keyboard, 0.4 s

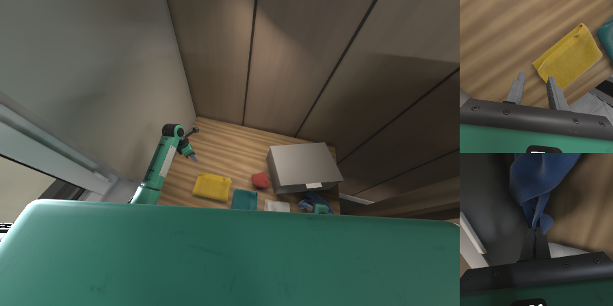R 407 810 176, 7 81 57, -9 58 -81, 3. L -196 725 427, 26 97 -4, 47 -16 -87, 36. Base. Head 3 58. Camera 1703, 0 85 53, 100 0 0

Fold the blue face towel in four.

R> d1 r45 w3 k9 q1 j6 x3
